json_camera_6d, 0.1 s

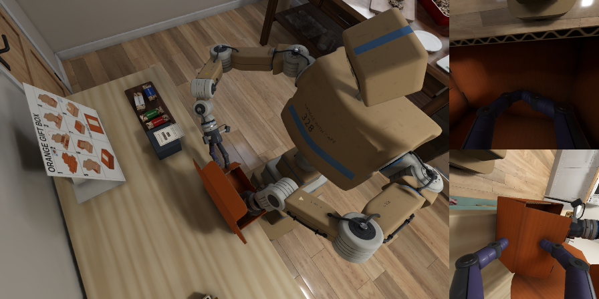R -11 60 905, 30 92 24, 51 6 -86, 50, tips 0 -34 146, 0 33 146. L 56 232 908, -36 35 86, 48 87 -15, 0, tips 0 3 141, 0 -8 144. Base. Camera 1781, 6 -47 -88
{"right": {"position": [-0.011, 0.060, 0.905], "rotation": [0.807, -0.381, 0.452, 0.508, 0.058, -0.859], "gripper": 0.050, "thumb": [0.000, -0.034, 0.146], "index": [0.000, 0.033, 0.146]}, "left": {"position": [0.056, 0.232, 0.908], "rotation": [0.802, -0.356, 0.480, 0.475, 0.867, -0.151], "gripper": 0.000, "thumb": [0.000, 0.003, 0.141], "index": [0.000, -0.008, 0.144]}, "base": [0.000, 0.000, 0.000]}

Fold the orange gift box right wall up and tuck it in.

{"right": {"position": [-0.003, 0.073, 0.906], "rotation": [0.809, -0.376, 0.452, 0.550, 0.214, -0.807], "gripper": 0.019, "thumb": [0.000, -0.018, 0.142], "index": [0.000, 0.012, 0.141]}, "left": {"position": [0.057, 0.238, 0.919], "rotation": [0.805, -0.357, 0.474, 0.478, 0.864, -0.160], "gripper": 0.000, "thumb": [0.000, -0.003, 0.139], "index": [0.000, 0.014, 0.134]}, "base": [0.000, 0.000, 0.000]}
